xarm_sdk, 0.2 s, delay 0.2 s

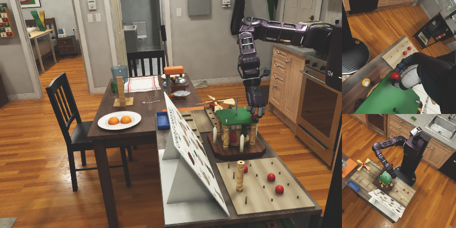R 409 -23 167, 4 -26 -96, -12 96 -26, 19, tips 14 22 104, 20 53 105, 6 54 104, -9 35 47, -18 35 43. Base. Camera 800 914 617, -6 -91 -40, -99 9 -5
arm.set_servo_cartesian([408.8, -23.1, 166.6, -164.7, 0.6, -172.8])
arm.set_gripper_position(196)
arm.move_thumb(13.9, 22.5, 104.3)
arm.move_index(20.1, 53.0, 105.3)
arm.move_middle(5.6, 54.3, 104.5)
arm.move_ring(-8.5, 35.3, 47.2)
arm.move_little(-18.3, 35.2, 42.5)
base.move(0.0, 0.0, 0.0)

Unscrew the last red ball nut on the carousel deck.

arm.set_servo_cartesian([408.2, -23.5, 165.4, -164.5, 0.2, -115.9])
arm.set_gripper_position(42)
arm.move_thumb(13.3, 33.7, 101.6)
arm.move_index(19.3, 48.1, 103.8)
arm.move_middle(5.4, 49.0, 102.8)
arm.move_ring(-8.7, 35.1, 47.6)
arm.move_little(-17.8, 34.9, 42.7)
base.move(0.2, -0.2, 0.0)
